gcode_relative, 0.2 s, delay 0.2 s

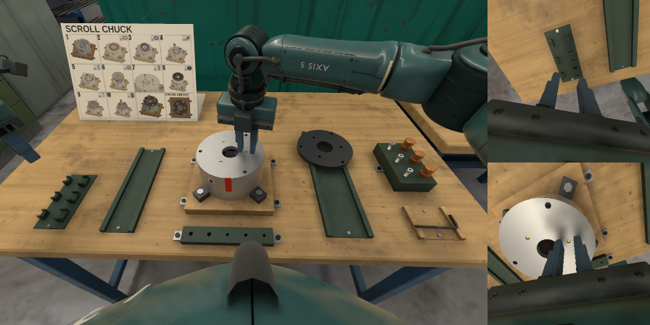R 479 6 988, -1 0 -100, -19 -98 0, 18. L 409 443 1027, 1 0 -100, -49 -87 -1, 29. Base. Head 2 47. Camera 109 2 1331, 68 2 -73, 3 -100 0

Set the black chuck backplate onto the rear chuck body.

T1 G91 G1 X17.9 Y-34.8 Z2.1 A0.0 B-0.1 C-3.6 S17.6
